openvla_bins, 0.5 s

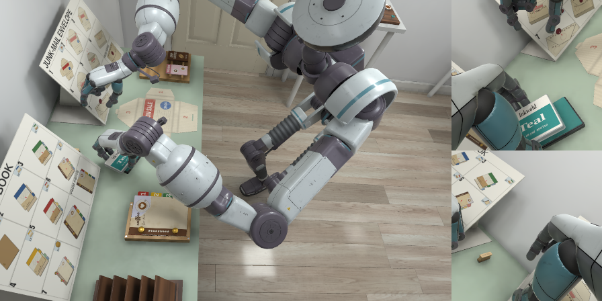R -430 -161 1070, -48 63 61, -77 4 -64, 37, tips 22 18 153, 22 97 155, 9 54 93. L -349 25 1048, -16 57 81, 90 42 -12, 63, tips 21 -15 153, 30 -97 155, 6 -98 154. Base. Camera 1773, 15 -57 -81

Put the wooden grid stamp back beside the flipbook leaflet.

128 128 128 128 128 128 79 128 128 128 128 128 128 128 128 128 133 122 147 131 126 125 102 130 128 128 128 128 128 128 128 128 128 128 128
